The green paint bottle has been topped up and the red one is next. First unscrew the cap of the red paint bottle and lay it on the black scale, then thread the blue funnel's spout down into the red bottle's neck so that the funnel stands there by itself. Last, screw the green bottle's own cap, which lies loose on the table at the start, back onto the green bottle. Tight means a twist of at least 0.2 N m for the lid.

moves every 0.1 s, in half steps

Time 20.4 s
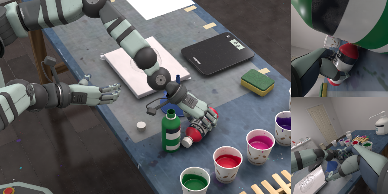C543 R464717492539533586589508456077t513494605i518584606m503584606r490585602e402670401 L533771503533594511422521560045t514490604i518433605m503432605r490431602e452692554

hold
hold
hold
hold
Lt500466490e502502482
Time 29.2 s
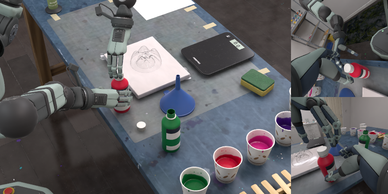C543 R468750517522558578596500473077t513494605i518584606m503584606r490585602e421684428 L470732529500600500521500598074t513504604i517417606m503417605r489417602e416648574

hold
L496502498
R496500498
hold
R498504502t500501500i500499500m500499500r500498500 Lt500498500i500501500m500502500r500501500
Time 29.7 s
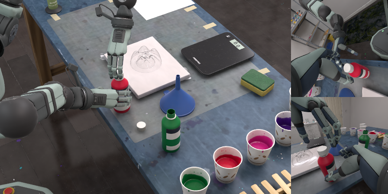C543 R468750517522558578596500473077t513494605i518584606m503584606r490585602e421684428 L470732529500600500521500598074t513504604i517417606m503417605r489417602e416648574

R504514516t500504500i500496500m500496500r500495500 L496502498t500494500i500504500m500506500r500505500
R509524532t500504500i500496500 L498506498t500491500i500508500m500509500r500508500
R511528538t500504500i500496500m500496500r500495500 L498510500t500489500i500510500m500511500r500511500
R507526534t500504500i500496500m500496500r500495500 L498512500t500495500i500509500m500505500r500505500
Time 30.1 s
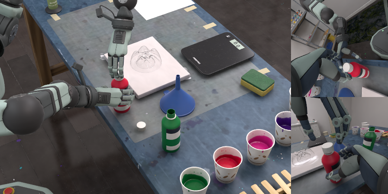C543 R471755524522558578596500473068t513499605i518579606m503580606r490579602e422687434 L470734529500600500521500598055t513494604i517426606m503427605r489426602e417649574

R504520524t500504500i500496500m500495500r500495500 L496512498t500495500i500503500m500505500r500505500
R502512516t500504500i500496500r500495500 L496514496t500499500i500499500m500501500r500503500
R498506506t500503500i500496500m500495500r500495500 L498516496t500491500i500502500m500503500
Rt500503500i500496500m500495500r500495500 L498518498t500499500i500501500m500501500r500501500
